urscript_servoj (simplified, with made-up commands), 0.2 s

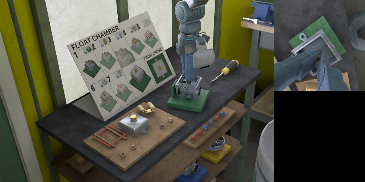R joints 28 37 105 0 37 -76, 504 -257 113, 0 0 -100, -75 67 0, 6. Torso joints 262. Base. Camera 19 759 745, 50 -69 -52, -83 -55 -7
servoj([0.4934, 0.6535, 1.8365, -0.0084, 0.6493, -1.3285])
rq_move(239)
set_torso([0.262])
set_base([0.000, 0.000, 0.0000])

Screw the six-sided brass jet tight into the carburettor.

servoj([0.4904, 0.6640, 1.8269, -0.0004, 0.6539, -0.8478])
rq_move(232)
